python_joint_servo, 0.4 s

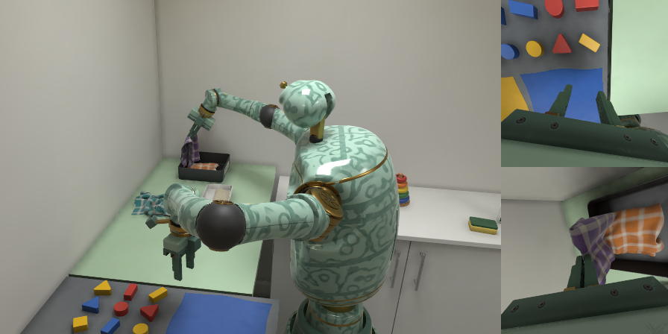R joints 103 58 -82 36 -107 78 42, 655 -623 176, 52 0 -86, -86 -4 -52, 3. L joints 135 55 -127 125 -105 84 22, 429 247 124, 1 -1 -100, -29 -96 1, 46. Torso joints 229. Base. Camera 128 1188 857, 13 -91 -40, -99 -15 3
right.servo_j([1.803, 1.008, -1.429, 0.634, -1.864, 1.368, 0.729])
right.gripper.move(0.003)
left.servo_j([2.359, 0.951, -2.220, 2.189, -1.830, 1.470, 0.385])
left.gripper.move(0.046)
torso.move(0.229)
base.move(0.000, 0.000, 0.000)

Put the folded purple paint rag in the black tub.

right.servo_j([1.691, 1.111, -1.437, 0.798, -1.815, 1.292, 0.804])
right.gripper.move(0.002)
left.servo_j([2.358, 0.951, -2.220, 2.188, -1.831, 1.469, 0.384])
